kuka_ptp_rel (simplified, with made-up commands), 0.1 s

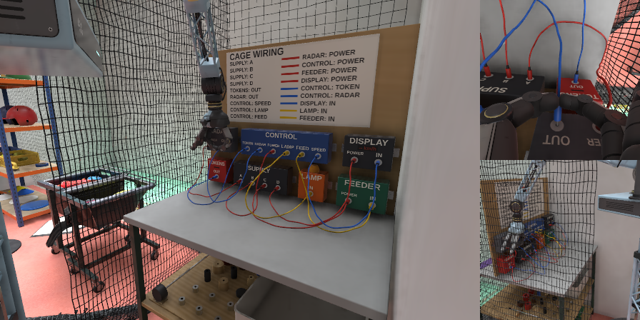R joints -45 62 5 87 -13 26 -68, 568 574 189, 8 6 -99, -60 80 0, 0, tips 0 -13 158, 30 118 163, 0 8 161, -30 124 157. Torso joints 794. Base. Camera 228 -478 390, 38 90 -22, 92 -39 0

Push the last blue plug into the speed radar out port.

PTP_REL {A1 0.05, A2 -0.22, A3 0.07, A4 0.00, A5 0.00, A6 0.22, A7 -0.03}
